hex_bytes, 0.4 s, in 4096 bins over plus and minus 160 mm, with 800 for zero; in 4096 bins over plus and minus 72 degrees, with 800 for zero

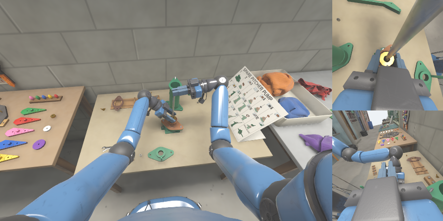R 43 459 491, -98 17 -11, -11 0 99, 7. L 42 668 490, 71 70 -10, -15 0 -99, 41. Base. Camera 786, 0 78 63, 100 0 0

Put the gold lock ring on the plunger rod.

800800800800800800FFB7FE7FC7FE7FC7FD803664800800800
